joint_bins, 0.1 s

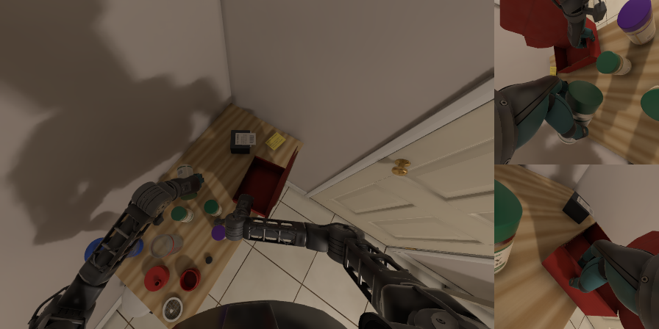R joints 21 15 -82 97 -13 -97 92, 331 -5 886, -5 -15 -99, 96 -27 0, 4, tips 17 37 124, 20 58 125, 4 55 125, -12 52 121. L joints -6 43 -20 132 30 -72 -53, 415 226 1054, 47 39 -79, -19 92 34, 54, tips 15 -12 125, 21 -81 125, 4 -83 125, -13 -80 122. Torso joints 643. Base. Camera 217 -4 1702, 37 -3 -93, -7 -100 0

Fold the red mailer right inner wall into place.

130 142 122 139 127 142 117 0 128 128 128 128 128 128 128 128 128 128 128 128 128 128 128 128 128 128 128 106 128 127 127 128 128 128 128 128 128 128 128 128 128 128 128 128
